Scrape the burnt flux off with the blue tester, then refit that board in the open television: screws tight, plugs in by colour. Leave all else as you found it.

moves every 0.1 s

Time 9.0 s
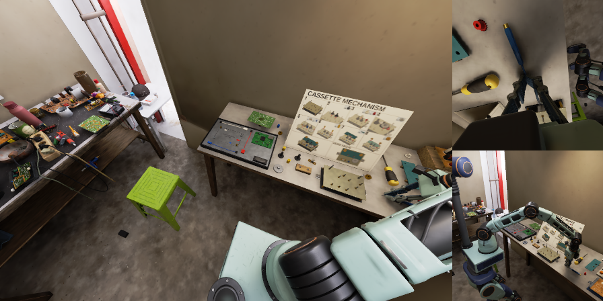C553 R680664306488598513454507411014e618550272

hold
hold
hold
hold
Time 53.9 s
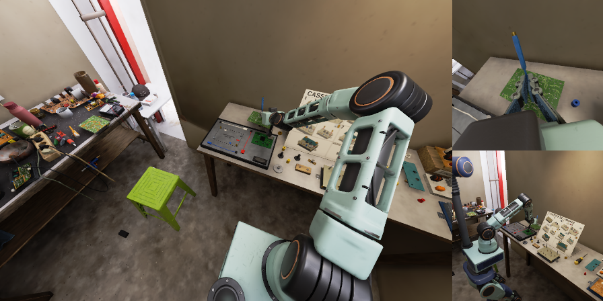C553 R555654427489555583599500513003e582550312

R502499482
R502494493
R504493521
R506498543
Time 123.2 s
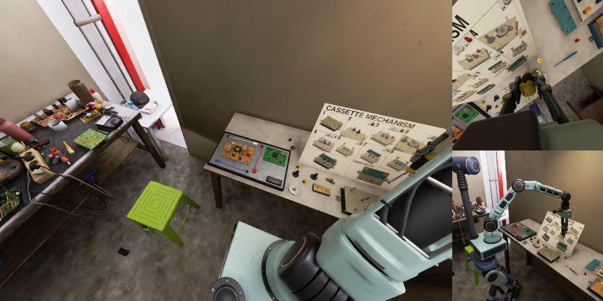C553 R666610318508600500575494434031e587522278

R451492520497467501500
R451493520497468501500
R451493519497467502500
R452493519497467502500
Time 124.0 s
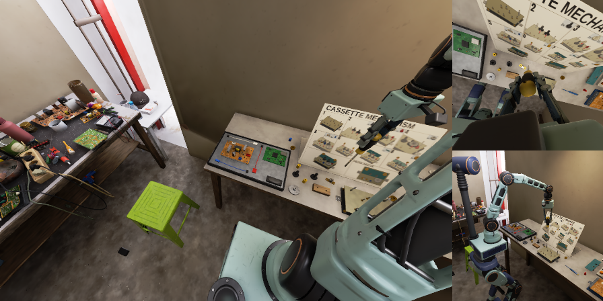C553 R624604335507600499596494527031e566510271

R451493519498467502500
R450493520498467502500
R450495520498467502500
R452499519498468502500
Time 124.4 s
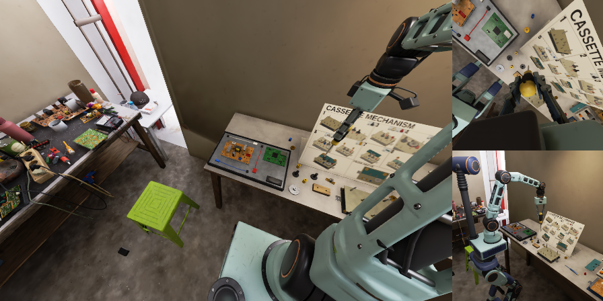C553 R602602343505600498571497571031e560508269

R452501519498468502500
R451502519498467502500
R450503520499467502500
R452503520499468502500
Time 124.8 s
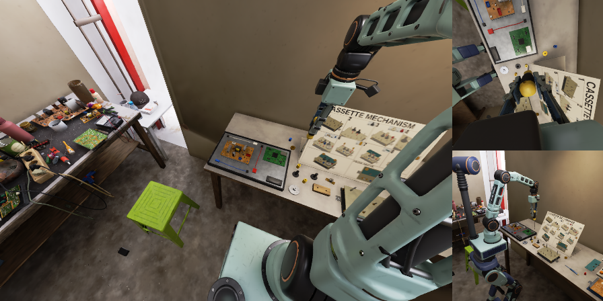C553 R581603351504600498529501596031e557508271

R451502520499467502500
R451502519499467502500
R450503519500467502500
R452503519500468502500
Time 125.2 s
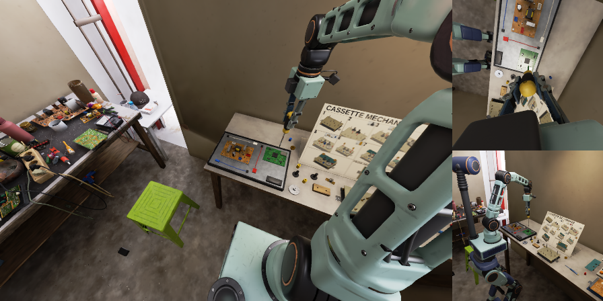C553 R560604360503600498479503598031e555509276

R452502520500468502500
R450503520500467502500
R450503520500467502500
R450503519500467502500e491511522
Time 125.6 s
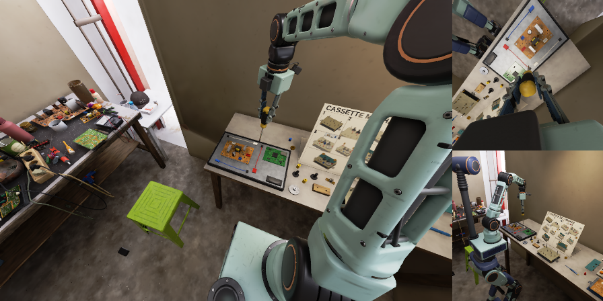C553 R539605368502600498435503576031e553513285

R452503519500467502500
R451502519500467502500
R452502520500468502500
R453503519500469502500
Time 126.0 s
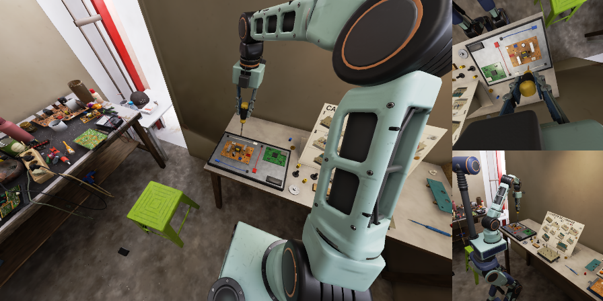C553 R517606377501600497406502535031e549520296

R458503516500472502500
R466502514501476501500
R475501510501482501500
R483501507500489501500
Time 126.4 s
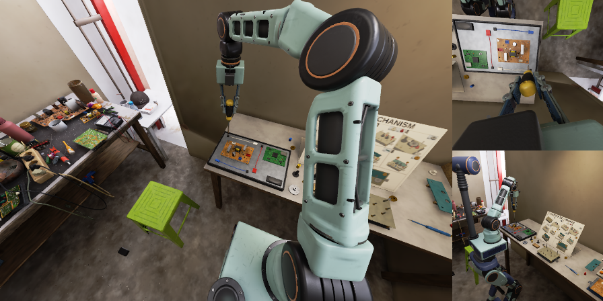C553 R504607382500600497400501504031e543528306

R492500504500495501500
hold
R500499499
hold
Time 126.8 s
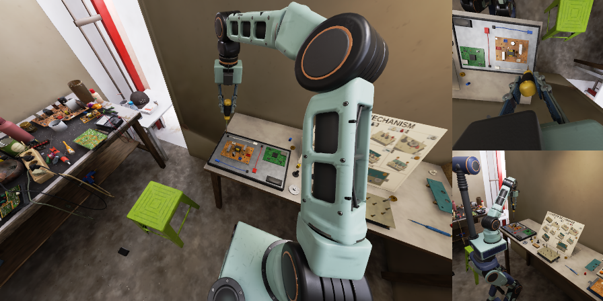C553 R502607383500600497400500501031e543529307

hold
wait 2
R503508496
R506515493
R507517492500501500500
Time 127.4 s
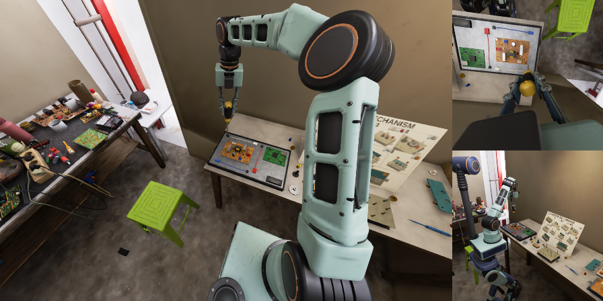C553 R504611381500600497400500501031e544528306

R506515493
R504512495
R502509498
R500508500
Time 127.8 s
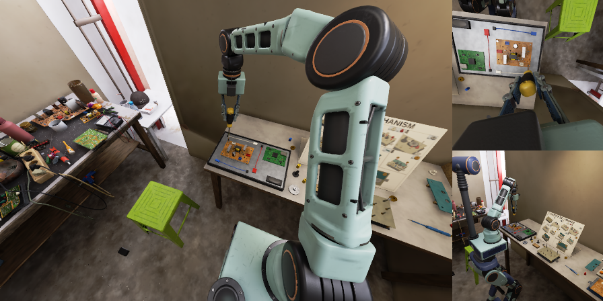C553 R505616379500600497400500502031e545527305

R500507500500504500500
R500504499500522500500
R499503498499541500500
R498503499499550500500
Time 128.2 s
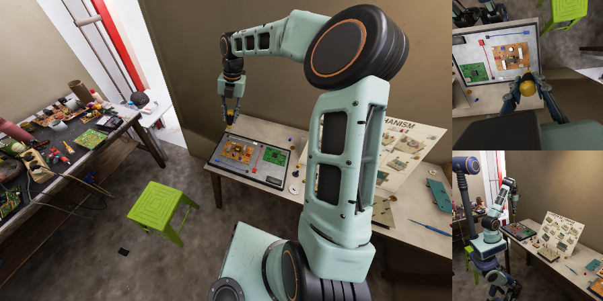C553 R505618379499600498403500524031e544526304

R497503499499553500500
R497503499499554500500
R497503499499553500500
R498503499499553501500
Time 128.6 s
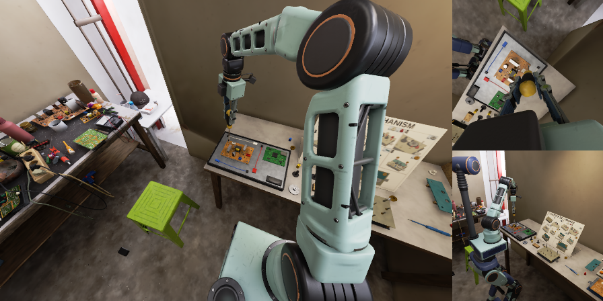C553 R505617379498600499448500585031e539524302

R498503500499552501500
R497504500499553500500
R497504500499553500500
R498504500499554500500
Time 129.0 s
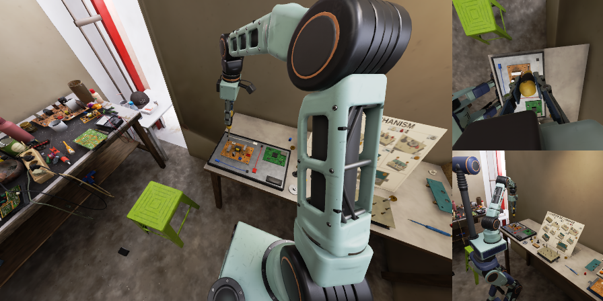C553 R504617379498600502532499595031e535522299

R498504501499550501500
R498504501499531501500
R499504500
hold
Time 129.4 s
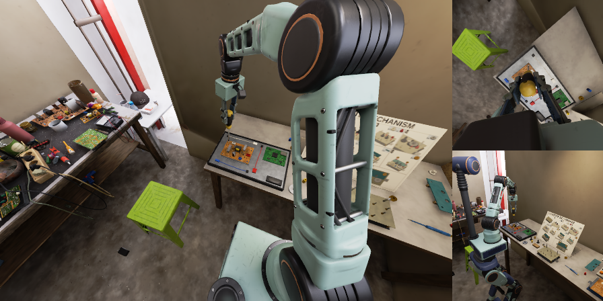C553 R504617379498600503572499570031e532522298

hold
R500503501499522500500
R501503503499544501500
R501503502499553500500
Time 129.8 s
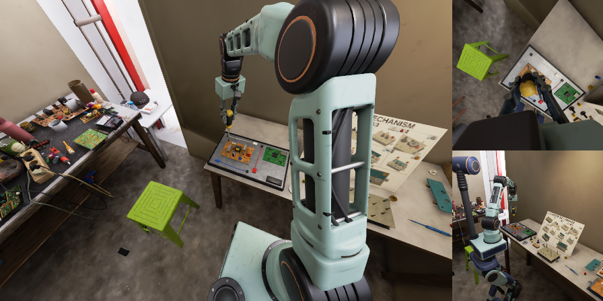C553 R504617380499600503585500553031e530522298

R501503502500554500500
R501502501500552499500
R502502501500552500500
R502502501500553500500
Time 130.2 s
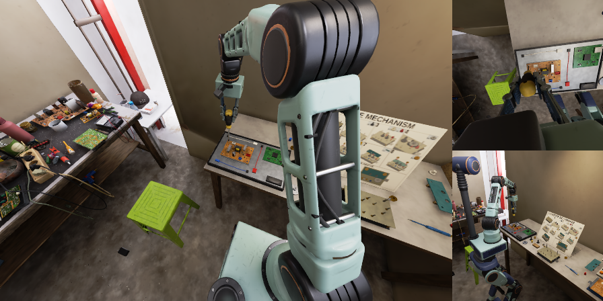C553 R504617380500600503594501467031e525522297

R502502501500552499500
R501502501499552499500
R502502500500553499500e483505499
R502503499500553499500
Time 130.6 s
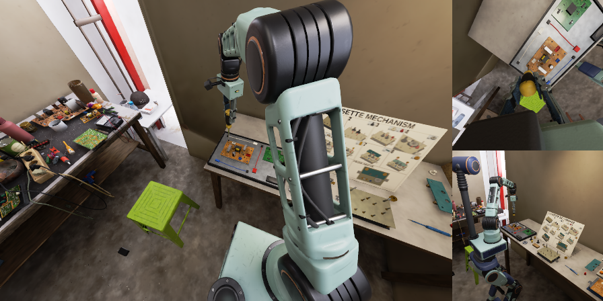C553 R505617380502600501543500410031e519524297

R501503499500549499500
R501503500500532499500
hold
R500503500500502499500
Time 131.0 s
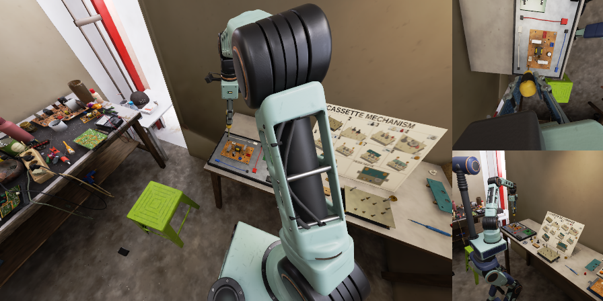C553 R505617380503600500498500400031e516525297

hold
hold
R500498500
R500494501500496500500
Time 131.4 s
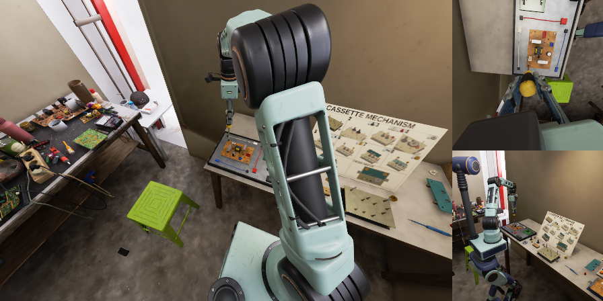C553 R505617380503600500498500400031e516525296

R499493501500476500500
R499496500500454500500
R498499500500445500500
R498500500500443500500
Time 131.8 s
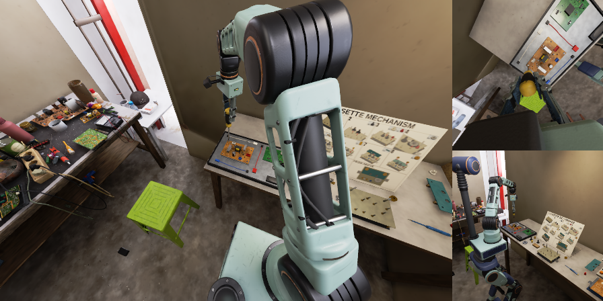C553 R504615380503600502560500420031e519523296

R498500500501443500500
R499499499501443500500
R499499499500443500500
R499499499500443500500
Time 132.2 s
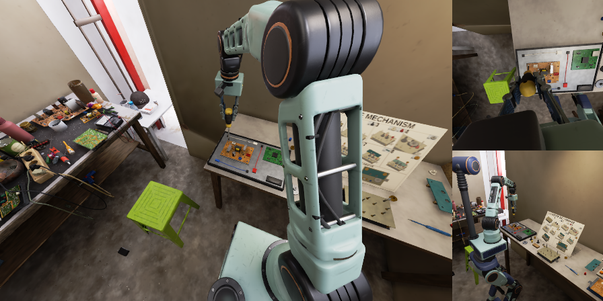C553 R504615380500600503600500492031e525522296

R499500499500442500500
R500499498500442500500
R500500498500444500500
R500500498500444500500
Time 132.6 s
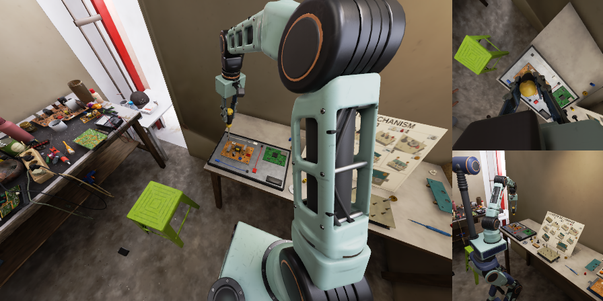C553 R504615379498600502571500570031e531522298

R501500498501443500500
R501500499501443500500e509502504
R501500499500443500500
R501499500500442500500
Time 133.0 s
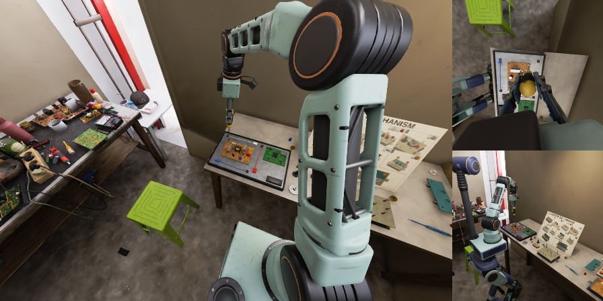C553 R504615379497600500493500600031e536523300

R502499500501443500500
R502500500501443500500
R501500500501442500500
R501500501501443500500
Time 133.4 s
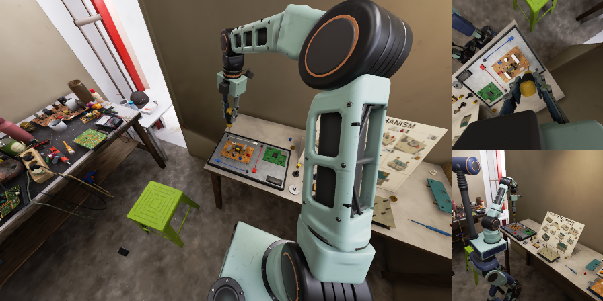C553 R505615379498600498420500560031e541525302

R501500501500444500500
R501500500500447500500
R501502501501467500500
R500505500
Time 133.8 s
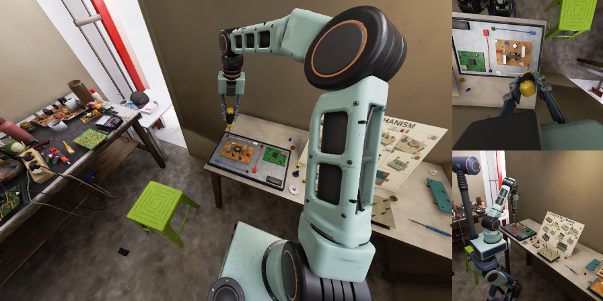C553 R505616379500600497400500503031e545527305

R500506500
R500505500500504500500
R499502500500523500500
R499501499500545500500
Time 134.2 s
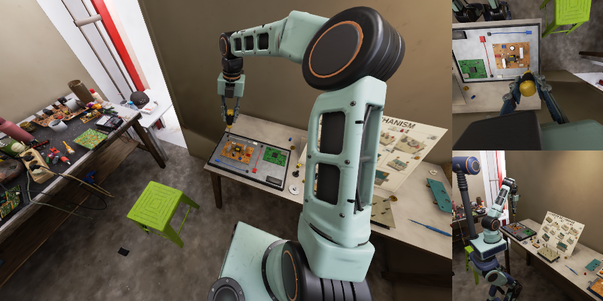C553 R505618379499600497403500526031e544527305

R498501499500555500500
R498501499500557500500
R498501500499557500500
R498501500499558500500
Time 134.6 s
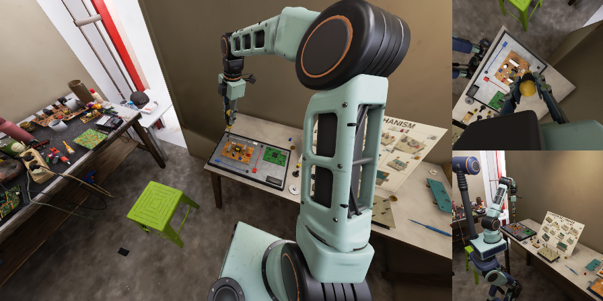C553 R505618379497600499457500590031e540524302

R498501500500556500500
R498501500500556500500
R499502501499558500500
R499502502499557501500
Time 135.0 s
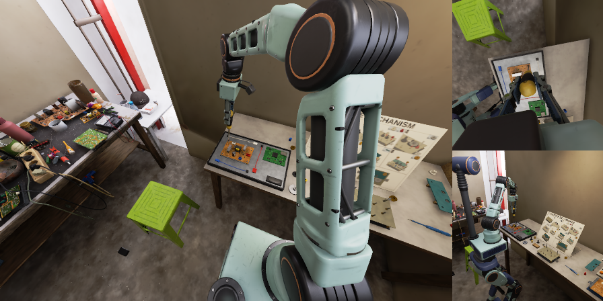C553 R504618379497600501540500592031e535522299

R499502501500557500500
R499502501500557500500
R500502502499557500500
R501502502499557501500
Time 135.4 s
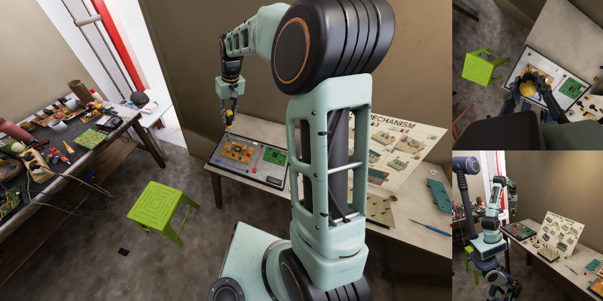C553 R504618380499600503595500530031e529522298

R501502501500556500500e483501497
R500502501500556500500
R500502501500557500500
R501502501499558500500
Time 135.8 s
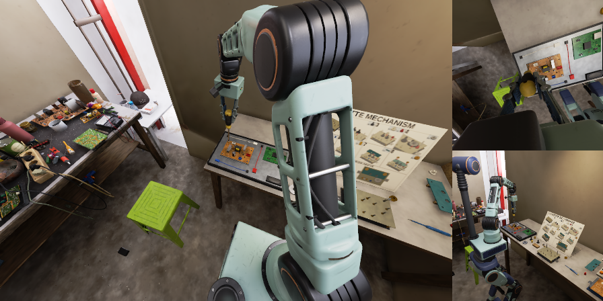C553 R504617380501600503591500458031e523523296

R501502501500558500500
R502502501500557500500
R502502500500557500500
R502503500500553500500
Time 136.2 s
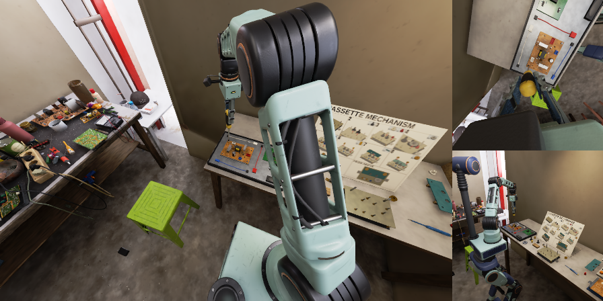C553 R505617380503600500517500401031e517525297

R500502500500533500500
R500502500500511499500
hold
hold
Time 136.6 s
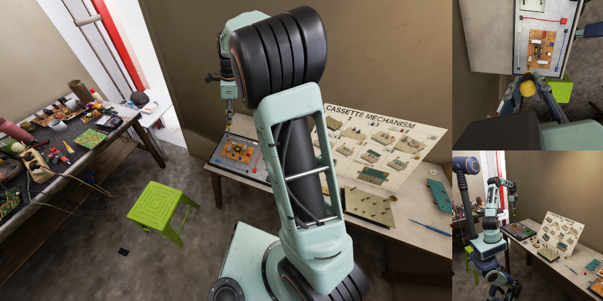C553 R505617380503600500497500400031e515526297

R501498500
R500494501500496500500
R499493501500476500500
R499496500500454500500
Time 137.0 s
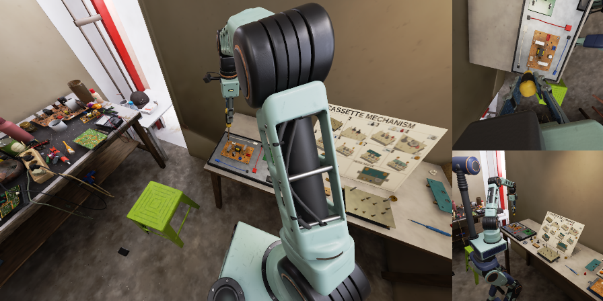C553 R505616381503600501521500402031e516525297

R499499500501444500500
R498500499500443500500
R498499499500443500500
R498500500500443500500
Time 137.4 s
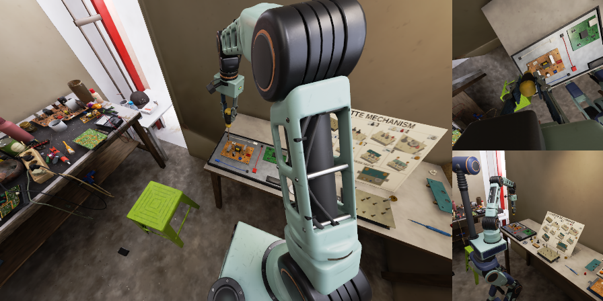C553 R504616380502600503588500452031e522523296

R499499499500443500500
R499499498500443500500e510497500
R499500498500444500500
R499500498500444500500
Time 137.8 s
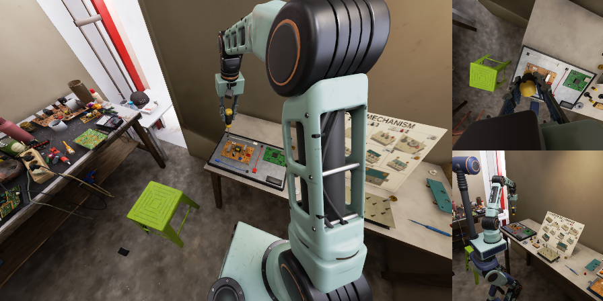C553 R503616380499600503594500534031e527522297

R501500499500442500500
R501499498500442500500
R501500498500442500500
R501500499501443500500
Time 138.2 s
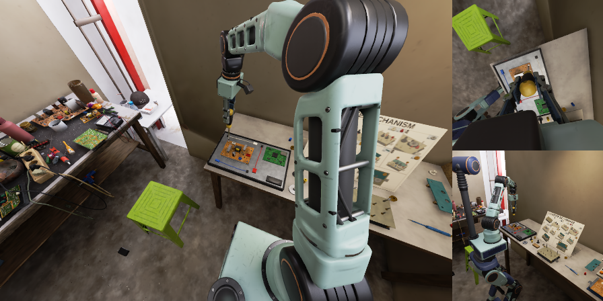C553 R504616379497600501535500594031e533522298

R501500500501444500500
R502499499500443500500
R502499500500442500500
R502500500500443500500
